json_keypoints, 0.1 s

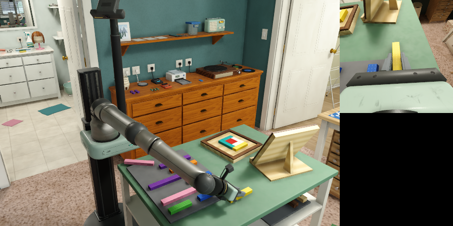R 753 327 27, 0 84 -54, 100 1 0, 23. Base. Camera 1395 -387 783, -79 47 -40, 52 86 -2
{"arm": {"points": [753.3, 226.0, 91.1, 731.4, 327.1, 26.7, 774.4, 327.3, 26.7]}, "base": [0.0, 0.0, 0.000]}

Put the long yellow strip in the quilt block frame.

{"arm": {"points": [753.2, 226.0, 101.1, 736.9, 327.2, 36.7, 768.9, 327.3, 36.7]}}
